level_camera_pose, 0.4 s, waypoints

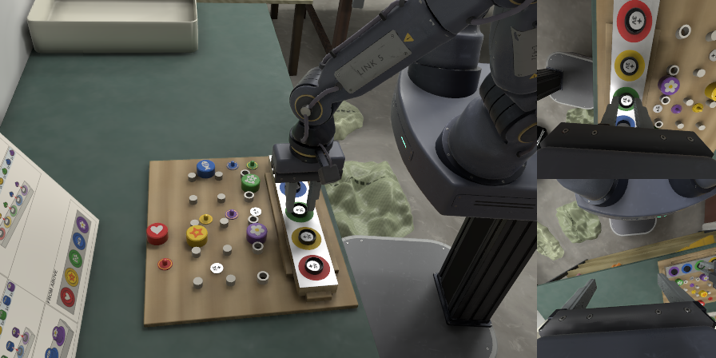R 194 373 972, 0 100 0, -2 0 -100, 110. L 101 625 628, 0 100 0, -99 0 -16, 27. Base. Camera 679, 5 67 74, 100 -7 0
R549593493500600500498500400110 L525656407500600500401500484027 B500500500

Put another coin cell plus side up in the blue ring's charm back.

R548594493500600500498500400110 L525654407500600500401500484027 B499500500
